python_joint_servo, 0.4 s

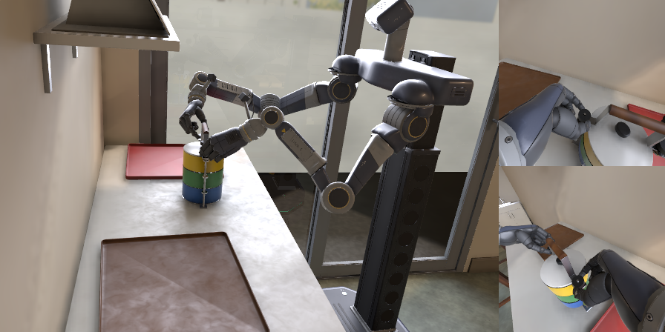R joints 31 68 -41 47 92 -87 -10, 615 -168 194, -36 61 -71, 86 50 0, 11, tips 15 28 124, 15 65 125, 7 43 69, -9 40 61, -21 39 55. L joints 7 45 -37 92 8 -76 83, 625 5 193, 35 -61 -71, -86 -51 0, 10, tips 15 -30 124, 15 -65 125, 6 -44 71, -10 -40 63, -21 -39 57. Torso joints 562. Base. Camera 888 1340 706, -27 -89 -37, -96 26 9
right.servo_j([0.547, 1.194, -0.709, 0.824, 1.598, -1.514, -0.173])
right.gripper.move(0.011)
right.move_thumb(0.015, 0.028, 0.124)
right.move_index(0.015, 0.065, 0.125)
right.move_middle(0.007, 0.043, 0.069)
right.move_ring(-0.009, 0.040, 0.061)
right.move_little(-0.021, 0.039, 0.055)
left.servo_j([0.121, 0.792, -0.653, 1.611, 0.140, -1.327, 1.444])
left.gripper.move(0.010)
left.move_thumb(0.015, -0.030, 0.124)
left.move_index(0.015, -0.065, 0.125)
left.move_middle(0.006, -0.044, 0.071)
left.move_ring(-0.010, -0.040, 0.063)
left.move_little(-0.021, -0.039, 0.057)
torso.move(0.562)
base.move(0.000, 0.000, 0.000)

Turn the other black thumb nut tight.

right.servo_j([0.756, 0.961, -0.817, 1.403, 1.225, -1.203, 0.495])
right.gripper.move(0.000)
right.move_thumb(0.017, 0.044, 0.119)
right.move_index(0.018, 0.049, 0.120)
right.move_middle(0.007, 0.044, 0.065)
right.move_ring(-0.010, 0.040, 0.058)
right.move_little(-0.021, 0.039, 0.053)
left.servo_j([0.257, 0.892, -0.597, 1.385, 0.808, -1.189, 0.742])
left.gripper.move(0.000)
left.move_thumb(0.016, -0.046, 0.119)
left.move_index(0.017, -0.051, 0.121)
left.move_middle(0.006, -0.044, 0.067)
left.move_ring(-0.010, -0.040, 0.059)
left.move_little(-0.020, -0.040, 0.054)
